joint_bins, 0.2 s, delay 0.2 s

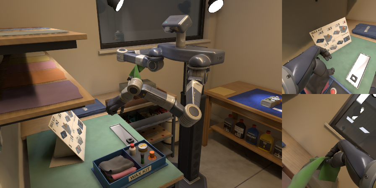R joints 64 100 83 119 -35 -110 -97, 3 -618 1192, 14 -50 -86, 25 -82 52, 0, tips 13 35 125, 19 49 125, 6 49 127, -10 43 56, -22 42 51. L joints 33 67 -57 83 77 -77 15, 547 55 1092, -22 -36 -91, -85 52 0, 34, tips 15 -22 124, 24 -71 125, 6 -71 125, -9 -40 66, -21 -39 60. Torso joints 637. Base. Camera 955 988 1576, -49 -80 -35, -85 53 -3

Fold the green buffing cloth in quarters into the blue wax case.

100 131 124 137 125 140 132 0 128 128 128 128 128 128 128 128 128 128 128 128 128 128 128 128 128 128 128 128 128 128 91 128 128 128 128 128 128 128 128 128 128 128 128 128 128 128 128 128 128 128
